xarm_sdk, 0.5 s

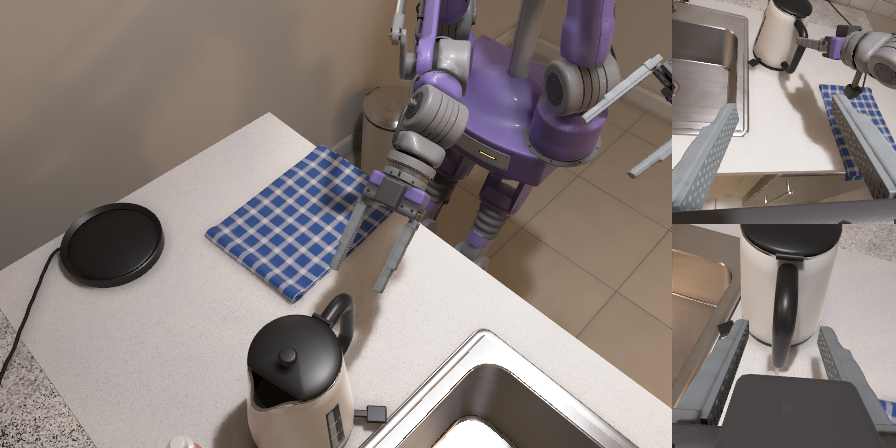R 666 227 196, 79 19 -59, 23 -97 0, 59. L 362 382 349, 83 -25 -50, -5 -92 38, 80. Camera 1009 534 870, -44 -45 -78, -72 69 0
right.set_servo_cartesian([665.9, 226.6, 196.3, -180.0, -53.9, 13.3])
right.set_gripper_position(627)
left.set_servo_cartesian([361.7, 382.0, 348.7, 142.9, -51.2, 27.6])
left.set_gripper_position(850)

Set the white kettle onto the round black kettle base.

right.set_servo_cartesian([704.5, 234.4, 166.5, -179.9, -53.9, 13.2])
left.set_servo_cartesian([361.6, 382.0, 348.8, 142.9, -51.2, 27.6])
